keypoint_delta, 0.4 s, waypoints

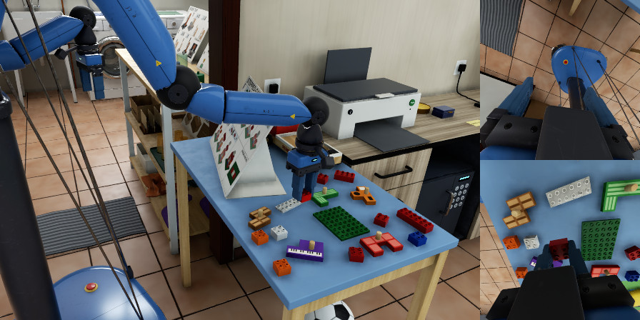R 183 530 868, 0 100 0, 85 0 52, 30. L -467 384 1226, 0 100 0, 65 0 -76, 94. Base. Camera 631, 1 45 89, 100 -3 0

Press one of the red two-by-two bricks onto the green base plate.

R500500500526500516474500484 L500500500 B519480502
